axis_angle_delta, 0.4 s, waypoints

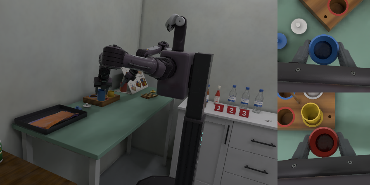R 481 -124 139, 54 5 -84, 8 -100 0, 53. L 495 152 129, 37 -41 -83, -74 -67 0, 53. Base. Camera -263 1259 489, 39 -89 -25, -90 -42 8

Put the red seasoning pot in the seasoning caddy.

right position: 0.0 0.0 0.0; gripper: 4.3
left position: 12.3 -9.1 -1.0; rotation: 0.04 0.02 -1.00 12.6; gripper: 4.4
